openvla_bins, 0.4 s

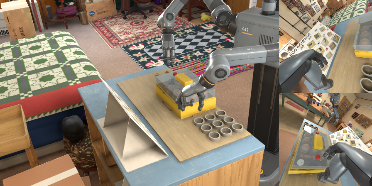R 172 -181 1703, 9 86 51, -11 52 -85, 55, tips 17 12 123, 27 84 125, 6 83 125, -13 40 67. L 214 57 1296, 9 85 52, 96 6 -26, 51, tips 17 -13 124, 27 -80 124, 6 -80 125, -13 -40 67. Base. Camera 1704, -9 -85 -51

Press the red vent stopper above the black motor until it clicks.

107 80 162 129 128 127 146 128 128 128 128 128 128 128 128 128 128 128 128 128 128 128 128 128 128 133 128 128 128 128 128 128 128 128 128 128 128 128 128 128 128
